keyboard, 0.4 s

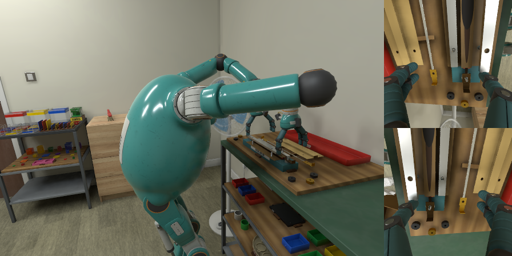R 398 343 842, 12 99 4, 92 -13 37, 111, tips 0 -65 145, 12 64 147, -12 64 147. L 340 342 1070, 13 99 2, -99 13 -11, 114, tips 0 68 146, 12 -63 146, -12 -64 146. Base. Camera 1280, -1 28 96, 100 4 0

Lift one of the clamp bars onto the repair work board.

R> a17 s5 x1 L> a16 f1 s5 x3 thumb 0 -1 0
